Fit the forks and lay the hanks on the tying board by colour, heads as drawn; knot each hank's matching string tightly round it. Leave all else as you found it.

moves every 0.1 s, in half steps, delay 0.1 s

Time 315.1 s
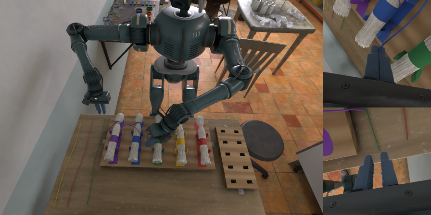C556 R425684366499597474400500504014e397620449 L487665314441577475571564529000e584616366

hold
hold
hold
hold
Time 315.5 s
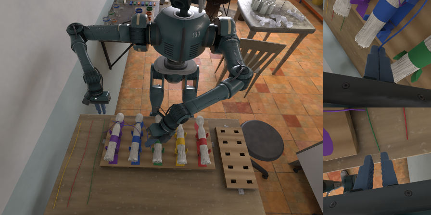C556 R425684366499597474400500504014e397620449 L487665314441577475571564529000e584616366

hold
hold
hold
hold
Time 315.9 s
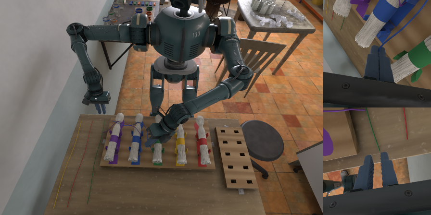C556 R425684366499597474400500504014e397620449 L487665314441577475571564529000e584616366

hold
hold
hold
hold
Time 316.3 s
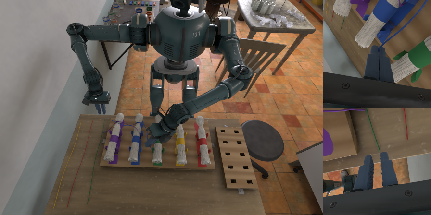C556 R425684366499597474400500504014e397620449 L487665314441577475571564529000e584616366

hold
hold
hold
hold
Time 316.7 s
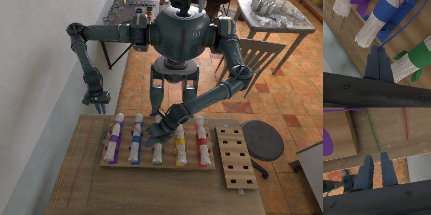C556 R425684366499597474400500504014e397620449 L487665314441577475571564529000e584616366

hold
hold
hold
hold
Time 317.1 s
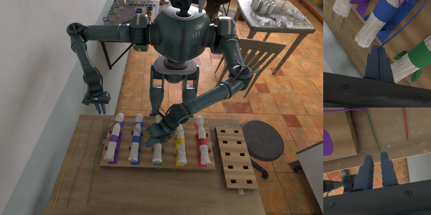C556 R425684366499597474400500504014e397620449 L487665314441577475571564529000e584616366

hold
hold
hold
hold
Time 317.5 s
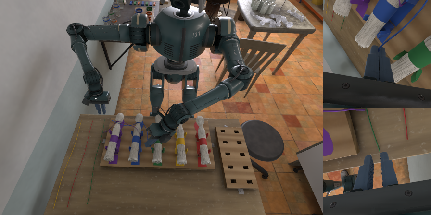C556 R425684366499597474400500504014e397620449 L487665314441577475571564529000e584616366

hold
hold
hold
hold
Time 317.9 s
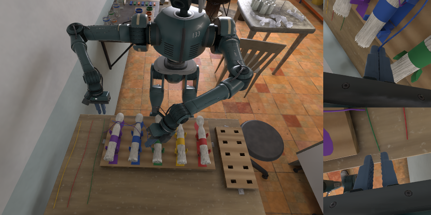C556 R425684366499597474400500504014e397620449 L487665314441577475571564529000e584616366

hold
hold
hold
hold
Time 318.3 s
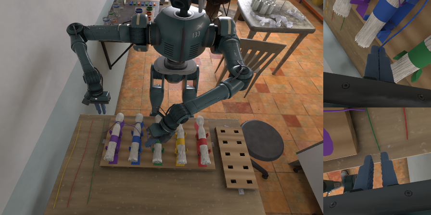C556 R425684366499597474400500504014e397620449 L487665314441577475571564529000e584616366

hold
hold
hold
hold
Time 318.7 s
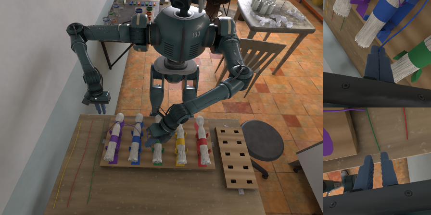C556 R425684366499597474400500504014e397620449 L487665314441577475571564529000e584616366

hold
hold
hold
hold
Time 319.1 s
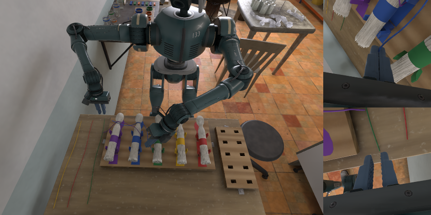C556 R425684366499597474400500504014e397620449 L487665314441577475571564529000e584616366

hold
hold
hold
hold
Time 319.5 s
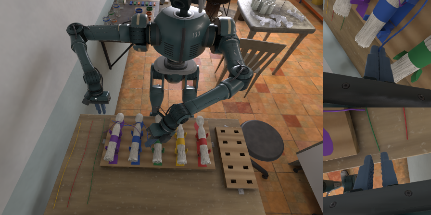C556 R425684366499597474400500504014e397620449 L487665314441577475571564529000e584616366

hold
hold
hold
hold
